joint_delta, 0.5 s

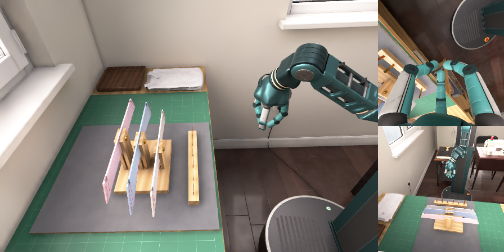R joints 6 -3 123 -29 -91 -139, 379 -83 175, 0 0 -100, -58 82 0, 13, tips 0 -15 153, 13 7 152, -13 7 152. Torso joints 756. Base. Camera 538 458 649, 11 -73 -68, -99 -11 -4

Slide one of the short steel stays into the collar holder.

R500497505500499499501i500500500m500500500 B640500501
